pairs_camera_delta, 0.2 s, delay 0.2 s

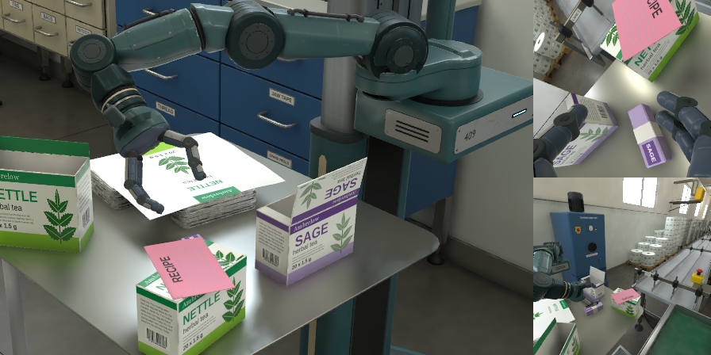R -122 14 1195, 54 78 -32, -81 59 7, 58, tips 0 -37 122, 10 35 123, -10 36 123. Camera 666, 3 -90 -43

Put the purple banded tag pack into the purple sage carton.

position x=+7 y=-5 z=+26 rotation rx=-1.9 ry=-22.7 rz=+12.5 grip=+1 thumb thumb_x=+0 thumb_y=+0 thumb_z=+0 index index_x=+0 index_y=+0 index_z=+0 middle middle_x=+0 middle_y=+0 middle_z=+0
